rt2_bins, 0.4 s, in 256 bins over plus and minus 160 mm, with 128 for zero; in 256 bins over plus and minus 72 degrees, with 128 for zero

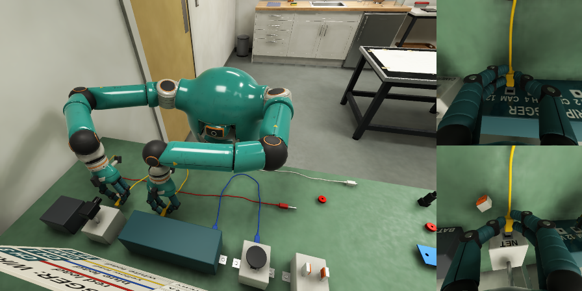R 525 -258 903, 14 16 -98, -10 98 15, 7, tips 0 -14 145, 12 9 147, -12 12 147. L 524 -86 902, 14 -7 -99, 7 100 -6, 7, tips 0 15 145, 12 -8 146, -12 -11 146. Base. Camera 802 188 1499, -70 -20 -68, -24 97 -3

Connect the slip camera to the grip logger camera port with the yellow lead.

0 142 127 128 128 128 128 255 128 129 127 128 127 127 128 127 128 142 128 128 128 128 128 255 128 127 127 128 129 127 128 129 128 128 128 128
